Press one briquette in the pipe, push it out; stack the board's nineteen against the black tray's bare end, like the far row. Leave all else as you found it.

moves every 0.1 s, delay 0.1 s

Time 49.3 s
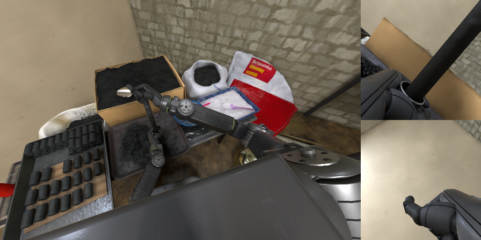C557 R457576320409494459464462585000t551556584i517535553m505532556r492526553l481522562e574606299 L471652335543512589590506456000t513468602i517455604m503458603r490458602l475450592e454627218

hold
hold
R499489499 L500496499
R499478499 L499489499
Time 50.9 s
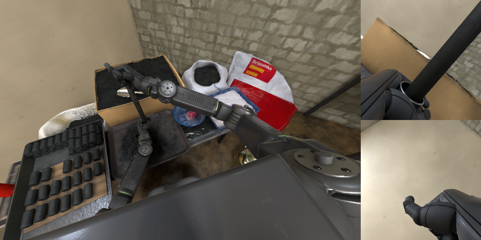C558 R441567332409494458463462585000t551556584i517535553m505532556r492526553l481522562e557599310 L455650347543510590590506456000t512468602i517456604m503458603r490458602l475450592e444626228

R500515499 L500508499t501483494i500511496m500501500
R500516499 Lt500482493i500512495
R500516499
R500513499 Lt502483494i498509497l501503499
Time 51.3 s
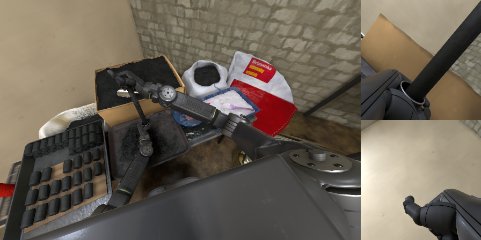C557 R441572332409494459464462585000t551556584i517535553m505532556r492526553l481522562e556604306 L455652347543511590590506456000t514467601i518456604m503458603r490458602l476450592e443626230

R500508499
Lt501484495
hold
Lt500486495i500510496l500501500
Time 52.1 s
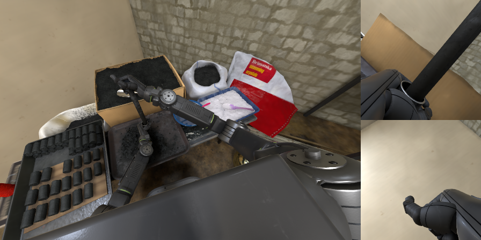C557 R441576332409494459464462585000t551556584i517535553m505532556r492526553l481522562e554607302 L455652347543512589590506456000t515468602i517455605m503458603r490458602l477451592e443626230

R500502500
R500503500
hold
hold
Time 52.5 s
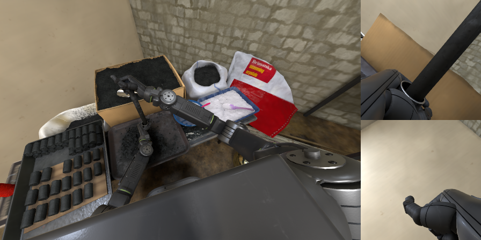C557 R441576332409494459464462585000t551556584i517535553m505532556r492526553l481522562e554608302 L455652347543512589590506456000t515468602i517454605m503458603r490458602l476451592e443626230

R500500499
hold
hold
R500501499
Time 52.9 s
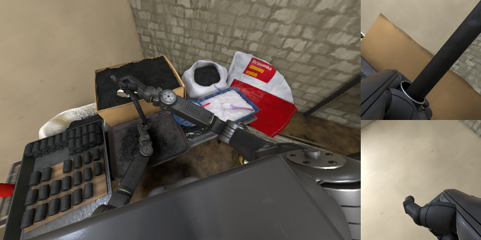C557 R441577332409494459464462585000t551556584i517535553m505532556r492526553l481522562e554608302 L455652347543511589590506456000t515468602i517454605m503458603r490458602l476451592e443626230

R500502499
hold
hold
hold
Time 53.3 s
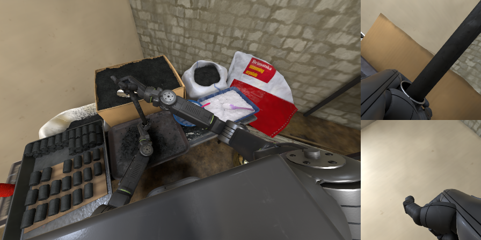C557 R440577332409495459464461585000t551556584i517535553m505532556r492526553l481522562e554608302 L455652347543511589590506456000t515468602i517454605m503458603r490458602l476451592e443626230

hold
hold
hold
hold
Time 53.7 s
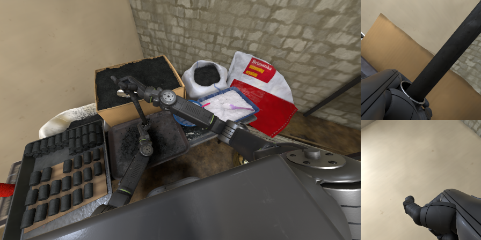C557 R440577332409495459464461585000t551556584i517535553m505532556r492526553l481522562e554608302 L455652347543511589590506456000t515468602i517454605m503458603r490458602l476451592e443626230

hold
hold
hold
hold
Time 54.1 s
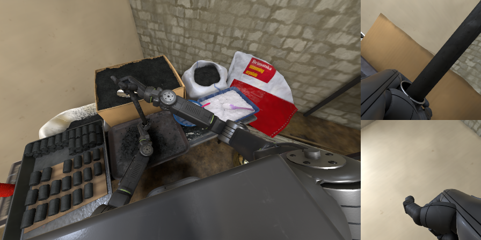C557 R440577332409495459464461585000t551556584i517535553m505532556r492526553l481522562e554608302 L454652347543511590590506456000t515468602i517454605m503458603r490458602l476451592e443626230

hold
hold
hold
hold
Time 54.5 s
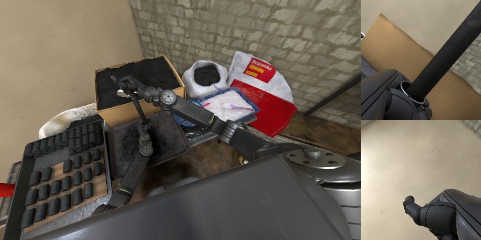C557 R440577332409495459464461585000t551556584i517535553m505532556r492526553l481522562e554608302 L455652347543511590590506456000t515468602i517454605m503458603r490458602l476451592e443626230

hold
hold
hold
hold
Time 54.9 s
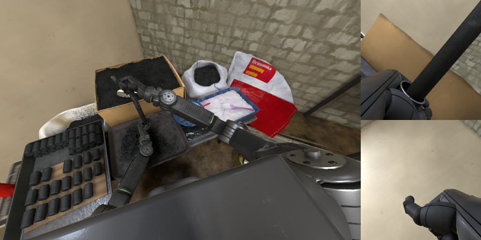C557 R440577332409495459464461585000t551556584i517535553m505532556r492526553l481522562e554608302 L455652347543511590590506456000t515468602i517454605m503458603r490458602l476451592e443626230

hold
hold
hold
hold
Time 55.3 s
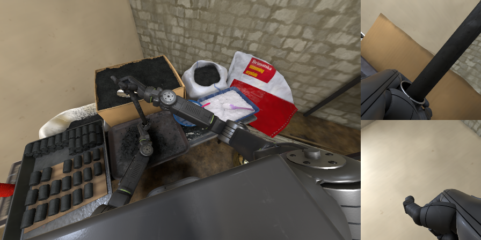C557 R440577332409495459464461585000t551556584i517535553m505532556r492526553l481522562e554608302 L455652347543511590590506456000t515468602i517454605m503458603r490458602l476451592e443626230

hold
hold
hold
hold
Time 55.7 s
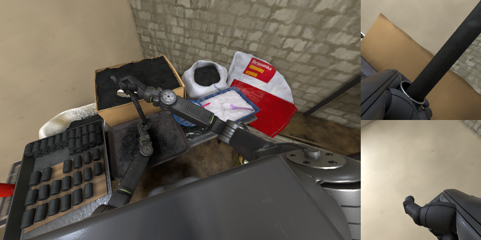C557 R440577332409495459464461585000t551556584i517535553m505532556r492526553l481522562e554608302 L455652347543511590590506456000t515468602i517454605m503458603r490458602l476451592e443626230

hold
hold
hold
hold
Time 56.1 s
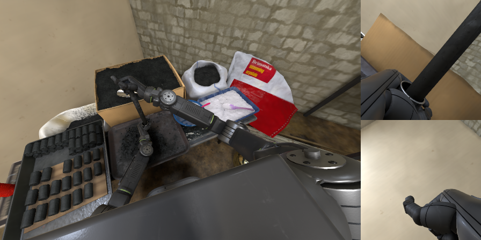C557 R440577332409495459464461585000t551556584i517535553m505532556r492526553l481522562e554608302 L455652347543511590590506456000t515468602i517454605m503458603r490458602l476451592e443626230

hold
hold
hold
hold
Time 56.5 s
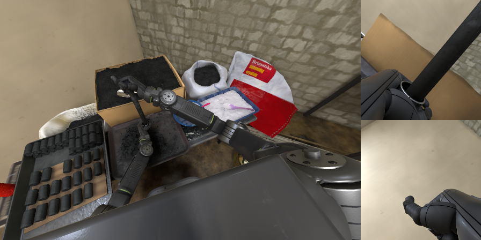C557 R440577332409495459464461585000t551556584i517535553m505532556r492526553l481522562e554608302 L455652347543511590590506456000t515468602i517454605m503458603r490458602l476451592e443626230

hold
hold
hold
hold
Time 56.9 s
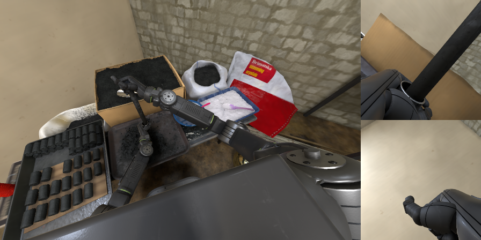C557 R440577332409495459464461585000t551556584i517535553m505532556r492526553l481522562e554608302 L455652347543511590590506456000t515468602i517454605m503458603r490458602l476451592e443626230

hold
hold
hold
hold
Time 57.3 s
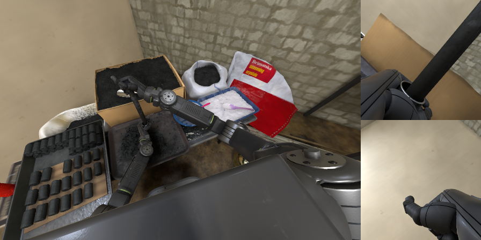C557 R440577332409495459464461585000t551556584i517535553m505532556r492526553l481522562e554608302 L455652347543511590590506456000t515468602i517454605m503458603r490458602l476451592e443626230

hold
hold
hold
hold
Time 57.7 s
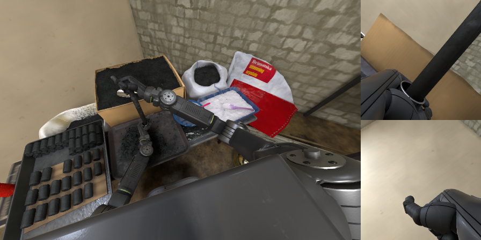C557 R440577332409495459464461585000t551556584i517535553m505532556r492526553l481522562e554608302 L455652347543511590590506456000t515468602i517454605m503458603r490458602l476451592e443626230

hold
hold
hold
hold
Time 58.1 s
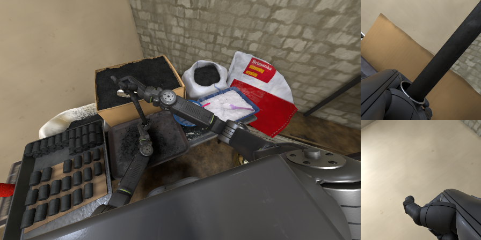C557 R440577332409495459464461585000t551556584i517535553m505532556r492526553l481522562e554608302 L455652347543511590590506456000t515468602i517454605m503458603r490458602l476451592e443626230

hold
hold
hold
hold
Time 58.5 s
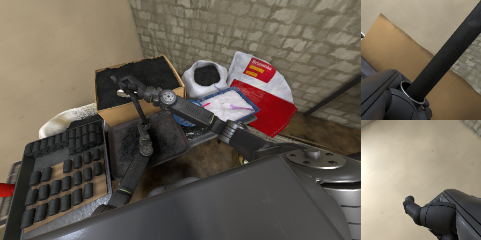C557 R440577332409495459464461585000t551556584i517535553m505532556r492526553l481522562e554608302 L455652347543511590590506456000t515468602i517454605m503458603r490458602l476451592e443626230

hold
hold
hold
hold
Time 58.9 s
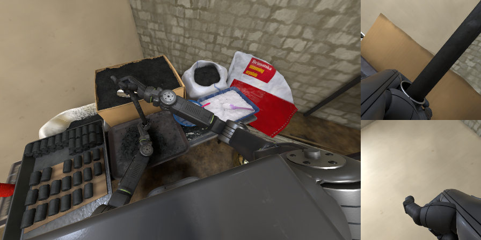C557 R440577332409495459464461585000t551556584i517535553m505532556r492526553l481522562e554608302 L455652347543511590590506456000t515468602i517454605m503458603r490458602l476451592e443626230

hold
hold
hold
hold
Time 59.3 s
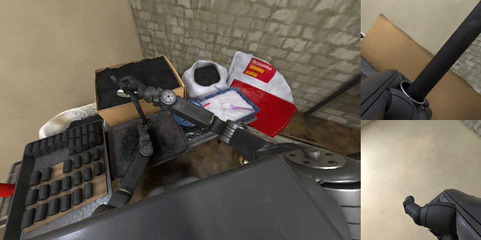C557 R440577332409495459464461585000t551556584i517535553m505532556r492526553l481522562e554608302 L455652347543511590590506456000t515468602i517454605m503458603r490458602l476451592e443626230

hold
hold
hold
hold
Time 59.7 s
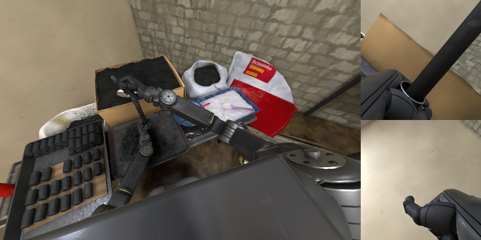C557 R440577332409495459464461585000t551556584i517535553m505532556r492526553l481522562e554608302 L455652347543511590590506456000t515468602i517454605m503458603r490458602l476451592e443626230

hold
hold
hold
hold
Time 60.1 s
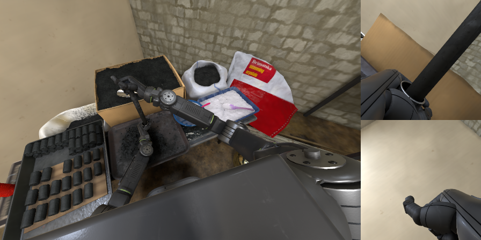C557 R440577332409495459464461585000t551556584i517535553m505532556r492526553l481522562e554608302 L455652347543511589590506456000t515468602i517454605m503458603r490458602l476451592e443626230

hold
hold
hold
hold
